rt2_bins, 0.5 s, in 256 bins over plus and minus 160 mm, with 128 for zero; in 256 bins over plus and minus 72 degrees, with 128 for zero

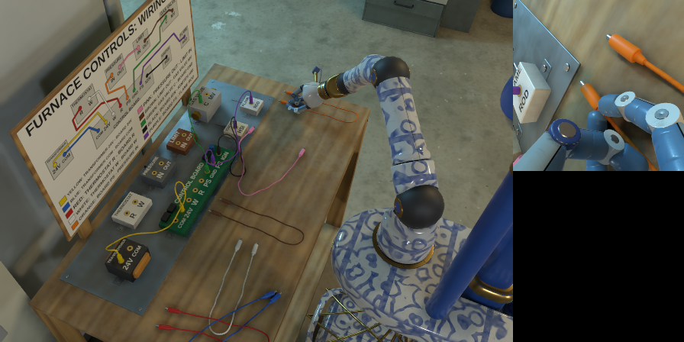R 561 -448 854, 76 0 -65, -65 0 -76, 15, tips 0 28 102, 9 4 144, -8 3 145. Base. Camera 127 798 2071, 26 -58 -77, -91 -42 1

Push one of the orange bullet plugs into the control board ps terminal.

0 128 128 128 128 128 128 236 128 128 128 131 130 131 127 131 131 128 128 128
